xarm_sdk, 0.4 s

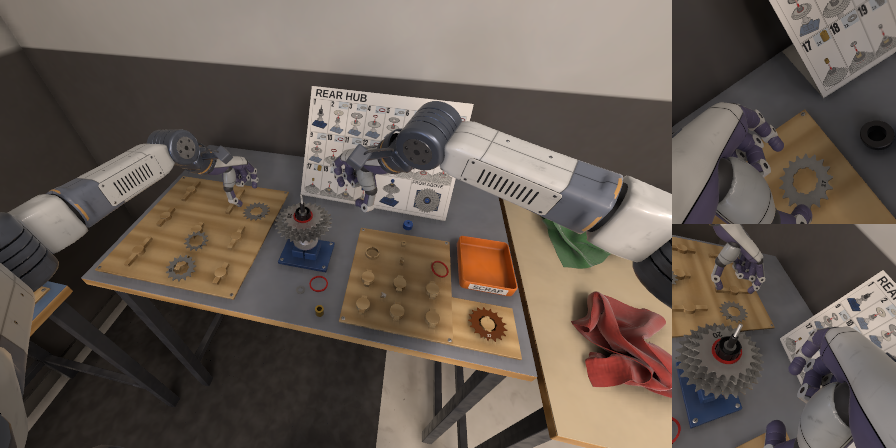R 591 98 198, -3 17 -98, 70 70 10, 30, tips 16 16 107, 16 78 108, 6 43 74, -10 40 66, -22 39 60. L 681 383 80, -1 -21 -98, -99 14 -2, 38, tips 15 -10 121, 15 -83 120, 6 -43 74, -10 -40 66, -21 -39 59. Base. Head 13 45. Camera 130 18 596, 68 16 -71, 23 -97 0
right.set_servo_cartesian([590.8, 98.4, 198.2, 174.1, -8.1, 135.8])
right.set_gripper_position(263)
right.move_thumb(15.9, 15.8, 107.1)
right.move_index(16.1, 78.0, 108.0)
right.move_middle(6.2, 43.1, 73.7)
right.move_ring(-9.8, 40.5, 66.0)
right.move_little(-21.5, 39.3, 59.5)
left.set_servo_cartesian([680.8, 383.3, 79.5, -178.9, -12.2, -98.4])
left.set_gripper_position(333)
left.move_thumb(15.5, -10.3, 121.3)
left.move_index(15.0, -82.6, 120.5)
left.move_middle(6.4, -43.3, 74.1)
left.move_ring(-9.8, -40.3, 66.0)
left.move_little(-21.3, -39.4, 59.4)
base.move(0.0, 0.0, 0.0)
head.move(13.1, 45.4)

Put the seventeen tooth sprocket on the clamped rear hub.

right.set_servo_cartesian([590.3, 1.1, 198.4, 168.2, -0.4, 149.5])
right.set_gripper_position(264)
right.move_thumb(16.0, 15.7, 107.1)
right.move_index(16.1, 78.1, 108.0)
right.move_middle(6.2, 43.7, 72.9)
right.move_ring(-9.9, 40.5, 66.3)
right.move_little(-21.0, 39.4, 59.0)
left.set_servo_cartesian([688.6, 383.4, 69.2, -180.6, -11.9, -95.8])
left.set_gripper_position(374)
left.move_thumb(14.5, -7.3, 118.3)
left.move_index(15.0, -85.6, 119.5)
left.move_middle(6.4, -44.3, 74.1)
left.move_ring(-9.8, -40.4, 66.8)
left.move_little(-21.4, -38.4, 59.5)
base.move(0.0, -0.1, 0.0)
